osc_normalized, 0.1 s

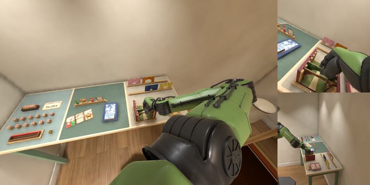R 345 -342 110, 16 13 -98, 85 -52 7, 0, tips 15 39 124, 24 52 125, 6 52 125, -10 43 56. Base. Head -43 49. Camera 106 -54 708, 48 -45 -76, -68 -73 0

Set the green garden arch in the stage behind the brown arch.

[-0.001, 0.000, -0.014, 0.000, 0.000, 0.000, 1.00, 0.000, 0.000, 0.000, 0.000, 0.000, 0.000, 0.000, 0.000, 0.000, 0.000, 0.000, 0.000, 0.000, 0.000, 0.000, 0.000, 0.000]
